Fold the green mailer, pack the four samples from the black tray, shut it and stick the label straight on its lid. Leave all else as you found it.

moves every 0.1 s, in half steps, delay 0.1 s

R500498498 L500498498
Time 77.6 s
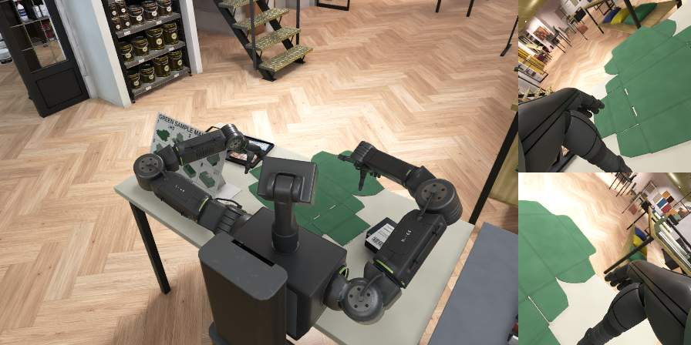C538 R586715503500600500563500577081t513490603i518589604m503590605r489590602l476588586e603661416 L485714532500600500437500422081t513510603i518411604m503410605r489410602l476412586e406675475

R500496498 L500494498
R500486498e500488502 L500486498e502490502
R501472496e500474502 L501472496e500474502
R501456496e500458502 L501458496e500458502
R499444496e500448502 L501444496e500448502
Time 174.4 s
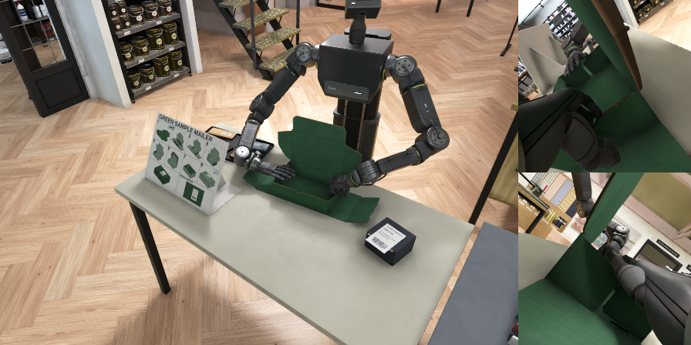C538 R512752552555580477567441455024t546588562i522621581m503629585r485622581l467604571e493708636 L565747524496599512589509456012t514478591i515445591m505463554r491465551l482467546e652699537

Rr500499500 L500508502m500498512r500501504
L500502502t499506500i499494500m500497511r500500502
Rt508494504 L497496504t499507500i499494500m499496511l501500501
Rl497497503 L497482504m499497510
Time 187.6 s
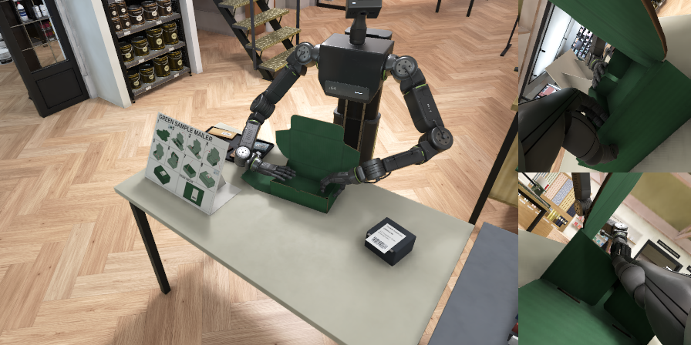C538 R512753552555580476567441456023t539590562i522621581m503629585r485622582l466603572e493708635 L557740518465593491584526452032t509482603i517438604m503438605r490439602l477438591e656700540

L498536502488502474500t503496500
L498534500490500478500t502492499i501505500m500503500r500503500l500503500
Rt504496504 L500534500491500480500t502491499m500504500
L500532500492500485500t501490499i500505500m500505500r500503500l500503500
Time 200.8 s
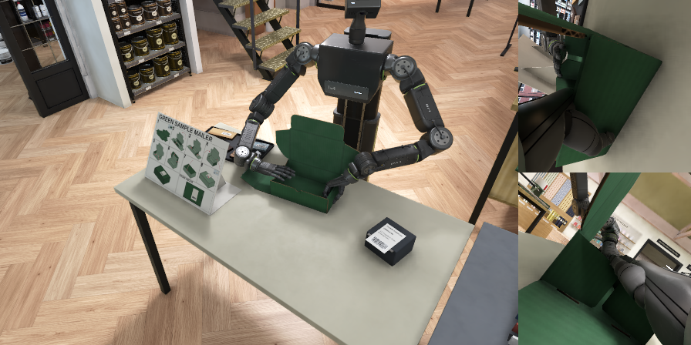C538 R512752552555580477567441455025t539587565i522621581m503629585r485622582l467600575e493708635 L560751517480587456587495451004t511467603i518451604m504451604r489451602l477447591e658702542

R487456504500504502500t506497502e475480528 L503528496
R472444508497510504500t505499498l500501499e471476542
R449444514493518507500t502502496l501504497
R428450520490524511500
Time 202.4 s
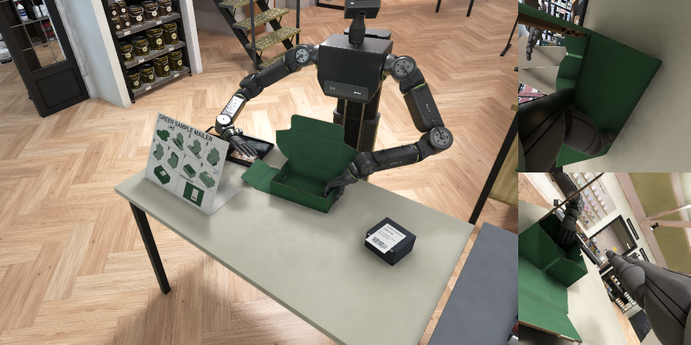C538 R474732563520581445555445438025t547587563i523621581m503629585r485622582l466603572e481694665 L560751517479587456587495450004t511467603i518451603m504451604r489451602l477447591e658702542

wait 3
R501502496
R501504494
hold
R501504494
hold
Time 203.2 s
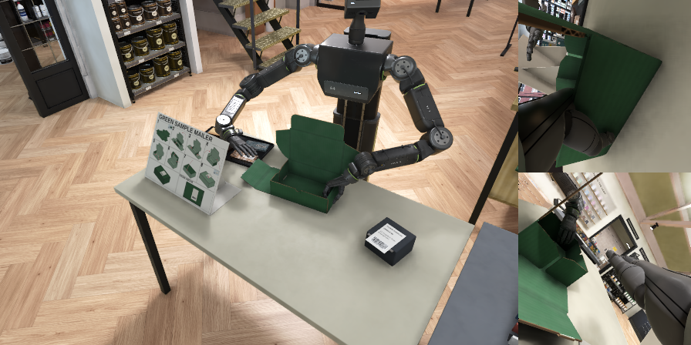C538 R474732563519581445555445438025t547587563i523621581m503629585r485622582l466603572e481695664 L560751517479587456587495450004t511467603i518451603m504451604r489451602l477447591e658702542

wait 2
Rt504498501i500498503m500499501
Rt517482511i498492509m500494506r500498502
Rt517457527i496480518m500481515r502490510l502497504
Rt497434538i496473519m500475515r503484514l504495506
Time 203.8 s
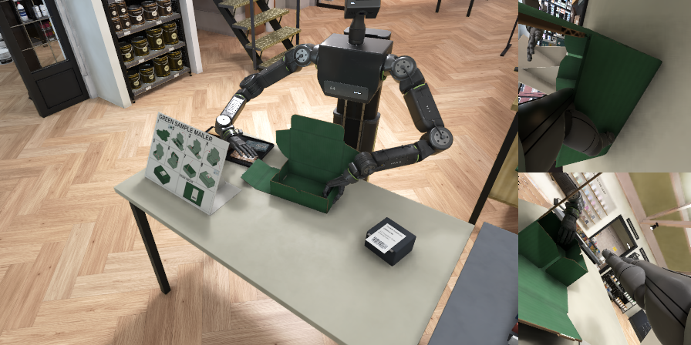C538 R474732563519581445555445438029t556580567i522616586m503626589r485621583l466603572e481695664 L560751517479587456587495450004t511467603i518451603m504451604r489451602l477447591e658702542

Rt460422533i497479513m500469513r503479515l508489511
Rt451438518i499486508m500478507r503477512l508489510
Rt462465504i499494503m500486503l505492506
Rt482483497m500495501l502496503
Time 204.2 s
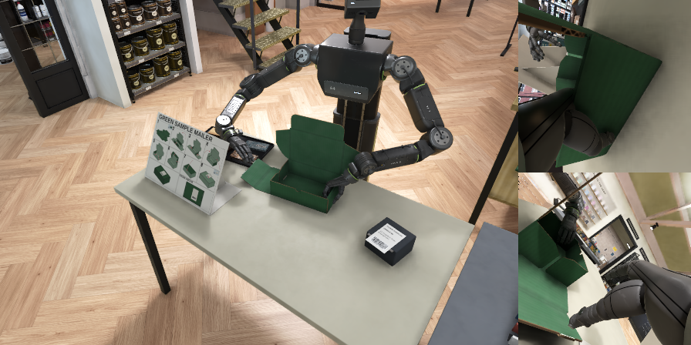C538 R474732563519581445555445438076t532506606i518593603m503595604r489599599l474594581e481695664 L560751517479587456587495450004t511467603i518451603m504451604r489451602l477447591e658702542

Rt493497499i500498501m500498500r500496501l501497502
R500508498500500498500t497504500i500495501m500495500r500494500l501495504
R500522498501498494500t498505500
R498542500500496488500t499504500i500495501m500495500r500495500
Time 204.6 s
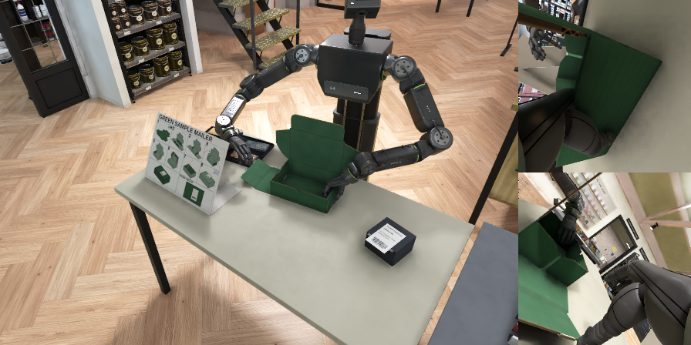C538 R474733563520581445555444438080t513494605i518587605m504588605r490587602l476587586e481695664 L560751517479587456587495450004t511467603i518451603m504451604r489451602l477447591e658702542

R498562500497496483500t500501500m500499500r500496500l501496502
R500570500495496481500t500509501i500494501m500497500
R509566495495496481500t500501500i500498500m500497500
R520548487495496483500t500499500
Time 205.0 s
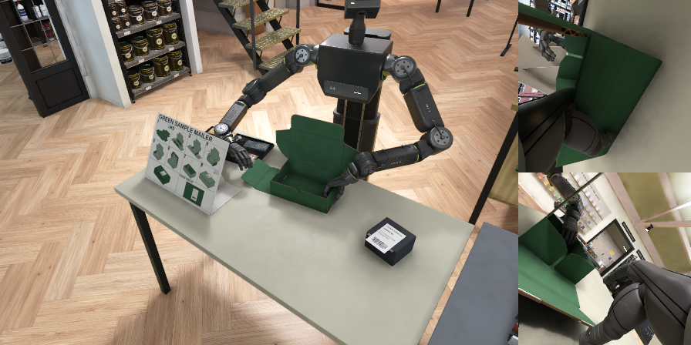C538 R474741563528578444551438440070t513500605i518581606m504584605r490582602l477581589e484700660 L560751517479587456587495450004t511467603i518451603m504451604r489451602l477447591e658702542

R534528479496498489500e516520478
R543512475495500495500
R547502471496502499500
R549496472496504501500
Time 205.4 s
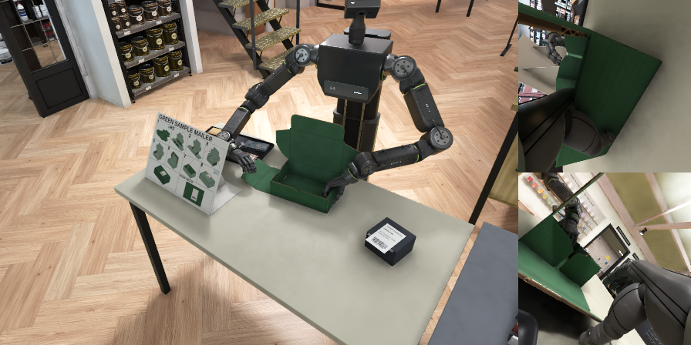C538 R479746560533574442548434443072t513497605i518582605m504582605r490582602l477581589e488705655 L560751517479587456587495450004t511467603i518451603m504451604r489451602l477447591e658702542

R549492472497504504500
R554490470495502503500
R556488469495500505500t505506502
R558486467495496503500t508507502
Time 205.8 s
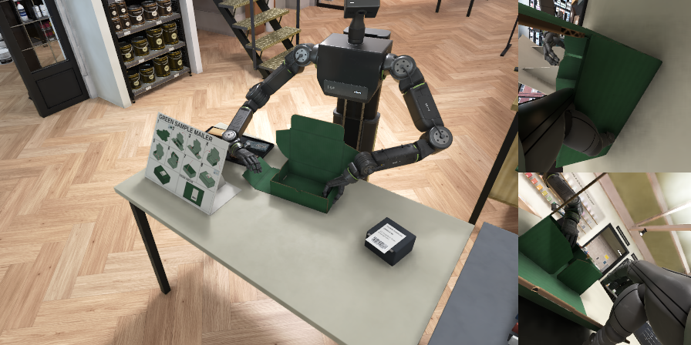C538 R484743558530574440549434443077t506492603i518582605m504582605r490582602l477581589e489705658 L560751517479587455587495450004t511468603i518452603m504451604r489452602l477447591e658702542

R554482468495494503500t509507502
R545468473497492506500t506505501e492492499
R543456475499490508500t505505501e484482497
R547448475503488509500t505507502e477476492
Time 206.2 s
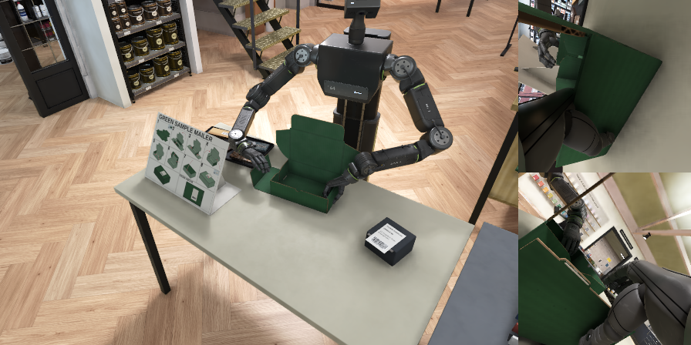C538 R492739553530575440553435445075t512494604i518582605m504582605r490582602l477581589e489706657 L560751517479587456587495450004t511468603i518452604m504451604r489451602l477447591e658702542

R549448472505486509500e476474484 L505526497
R556450469507484509500t505508502
R560456468507482509500
R564462466507480509500t504508501
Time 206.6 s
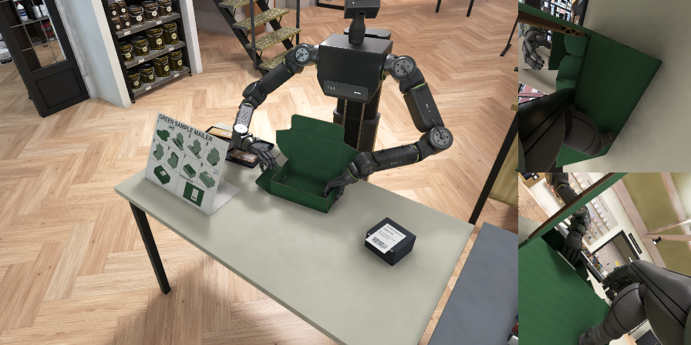C538 R499731550530578445560440448074t513495604i518582605m504582605r490582602l477581589e485701655 L560751517479587456587495450004t511468603i518451604m504451604r489451602l477447591e659702542

R569470465507480507500t503508501
R569478463505482507500
R567488463505484505500
R561498466503488505500
